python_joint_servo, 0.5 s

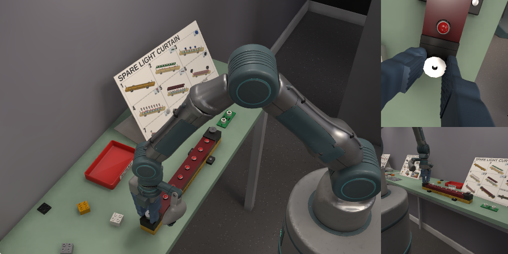R joints -22 38 108 1 34 -60, 522 200 69, 0 1 -100, -99 14 0, 24. Torso joints 245. Base. Camera 75 899 1276, 30 -64 -71, -91 -42 0
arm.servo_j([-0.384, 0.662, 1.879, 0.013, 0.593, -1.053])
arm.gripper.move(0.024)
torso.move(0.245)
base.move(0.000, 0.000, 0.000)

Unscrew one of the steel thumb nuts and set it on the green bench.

arm.servo_j([-0.362, 0.660, 1.872, -0.005, 0.609, -2.205])
arm.gripper.move(0.000)
